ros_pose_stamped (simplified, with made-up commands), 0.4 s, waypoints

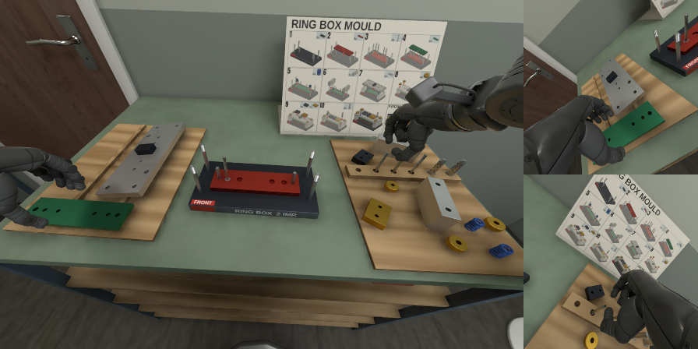R 524 -317 83, 9 -1 -100, 99 -14 9, 10, tips 17 29 106, 18 64 108, 7 43 74, -10 40 66, -21 39 59. L 437 318 66, 0 0 -100, -99 15 -1, 60, tips 15 -9 124, 21 -84 125, 4 -84 125, -12 -85 122, -28 -87 109. Base. Head -4 30. Camera 227 -7 336, 68 -7 -73, -7 -100 2
right_pose: {position: {x: 0.5238, y: -0.3165, z: 0.0830}, orientation: {x: 0.754, y: 0.656, z: 0.030, w: 0.031}}
right_gripper: {position: 0.0098}
right_thumb: {thumb_x: 0.0175, thumb_y: 0.0291, thumb_z: 0.1064}
right_index: {index_x: 0.0179, index_y: 0.0643, index_z: 0.1080}
right_middle: {middle_x: 0.0066, middle_y: 0.0435, middle_z: 0.0744}
right_ring: {ring_x: -0.0098, ring_y: 0.0404, ring_z: 0.0658}
right_little: {little_x: -0.0214, little_y: 0.0390, little_z: 0.0594}
left_pose: {position: {x: 0.4368, y: 0.3178, z: 0.0663}, orientation: {x: -0.652, y: 0.758, z: -0.003, w: 0.000}}
left_gripper: {position: 0.0599}
left_thumb: {thumb_x: 0.0149, thumb_y: -0.0095, thumb_z: 0.1244}
left_index: {index_x: 0.0213, index_y: -0.0843, index_z: 0.1254}
left_middle: {middle_x: 0.0042, middle_y: -0.0845, middle_z: 0.1250}
left_ring: {ring_x: -0.0124, ring_y: -0.0850, ring_z: 0.1215}
left_little: {little_x: -0.0276, little_y: -0.0868, little_z: 0.1089}
base: {forward: 0.0000, left: 0.0000, turn_left: 0.000}
head: {pan: -0.078, tilt: 0.525}

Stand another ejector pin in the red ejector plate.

right_pose: {position: {x: 0.5238, y: -0.3146, z: 0.0487}, orientation: {x: 0.754, y: 0.656, z: 0.029, w: 0.032}}
right_gripper: {position: 0.0104}
right_middle: {middle_x: 0.0066, middle_y: 0.0435, middle_z: 0.0746}
right_little: {little_x: -0.0207, little_y: 0.0391, little_z: 0.0589}
left_pose: {position: {x: 0.4367, y: 0.3189, z: 0.0651}, orientation: {x: -0.652, y: 0.758, z: -0.004, w: 0.000}}
left_gripper: {position: 0.0600}
left_thumb: {thumb_x: 0.0150, thumb_y: -0.0092, thumb_z: 0.1244}
left_index: {index_x: 0.0212, index_y: -0.0845, index_z: 0.1254}
left_middle: {middle_x: 0.0042, middle_y: -0.0842, middle_z: 0.1250}
left_ring: {ring_x: -0.0124, ring_y: -0.0848, ring_z: 0.1215}
left_little: {little_x: -0.0275, little_y: -0.0867, little_z: 0.1097}
base: {forward: -0.0001, left: -0.0001, turn_left: 0.000}
head: {pan: -0.076, tilt: 0.525}
